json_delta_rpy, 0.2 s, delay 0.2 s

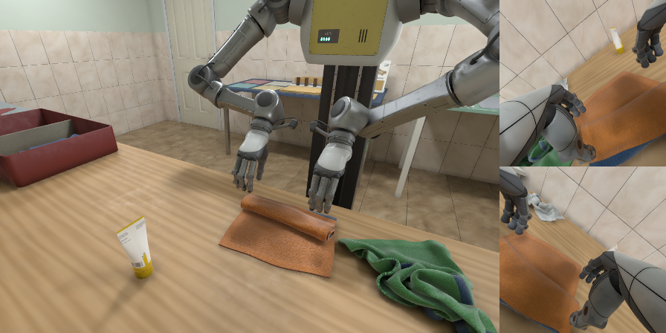R 488 -120 99, 9 0 -100, 100 3 9, 66, tips 12 10 134, 25 92 135, 6 92 135, -12 93 131. L 482 75 99, 8 0 -100, -100 -2 -8, 66, tips 12 -10 134, 25 -92 136, 6 -92 135, -11 -92 131. Base. Camera 1045 192 473, -77 -45 -45, -50 86 -1

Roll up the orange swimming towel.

{"right": {"position": {"x": 15.9, "y": 3.6, "z": -0.9}, "rotation": {"roll": -0.1, "pitch": 0.5, "yaw": 0.2}, "grip": 0.69}, "left": {"position": {"x": 15.0, "y": 4.3, "z": 0.2}, "rotation": {"roll": 0.0, "pitch": 0.3, "yaw": 0.4}, "grip": 0.69}}
